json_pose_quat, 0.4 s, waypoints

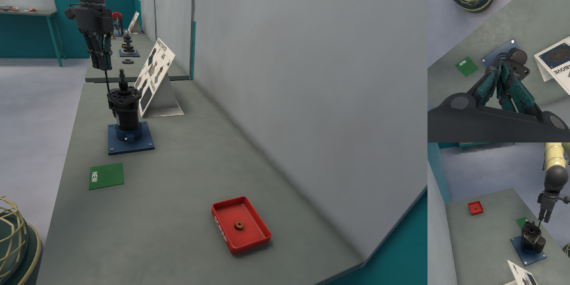R 683 -184 270, -2 0 -100, 85 53 -2, 4. Base. Camera 608 -959 464, 47 70 -53, 86 -50 9
{"arm": {"position": [0.683, -0.184, 0.270], "rotation": [0.007, -0.483, -0.876, 0.006], "gripper": 0.004}, "base": [0.000, 0.000, 0.000]}

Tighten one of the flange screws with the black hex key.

{"arm": {"position": [0.690, -0.182, 0.269], "rotation": [0.004, -0.690, -0.724, 0.007], "gripper": 0.000}, "base": [0.000, 0.000, 0.001]}
